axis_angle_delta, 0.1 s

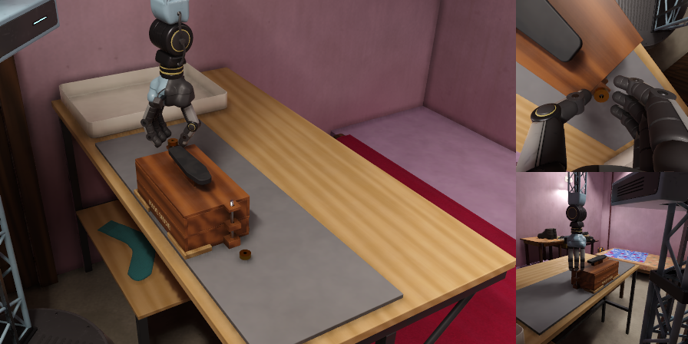R 392 337 153, -5 0 -100, -99 11 4, 36, tips 0 -31 176, 30 28 178, 0 29 178, -30 28 178. Camera 889 -1025 891, -16 85 -51, 98 20 2

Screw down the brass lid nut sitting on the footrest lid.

position: 0.0 0.1 -0.1; rotation: 0.00 -0.02 1.00 28.2; gripper: 3.6; thumb: 0.0 0.0 0.0; index: 0.0 -0.1 0.0; middle: 0.0 0.0 0.0; ring: 0.0 0.0 0.0
